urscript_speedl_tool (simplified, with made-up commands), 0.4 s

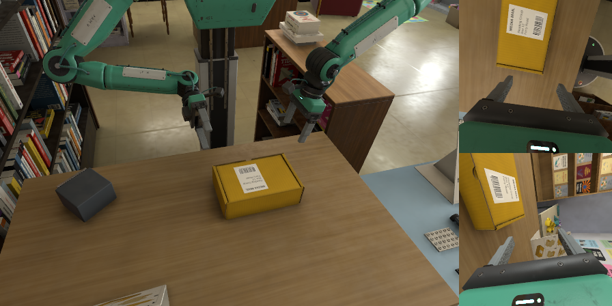R -56 558 682, 34 34 -88, 13 -94 -32, 90. L 214 544 712, -20 98 -6, -28 0 96, 90. Base. Camera 750, 2 67 74, 100 -3 0

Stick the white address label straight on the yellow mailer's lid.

right: speedl(in_tool([0.004, 0.000, -0.005, 0.00, 0.00, 0.00]), a=5)
right: rq_move(47)
left: speedl(in_tool([-0.005, 0.002, 0.000, 0.00, 0.00, 0.00]), a=5)
left: rq_move(46)
set_base([0.000, 0.000, 0.000])
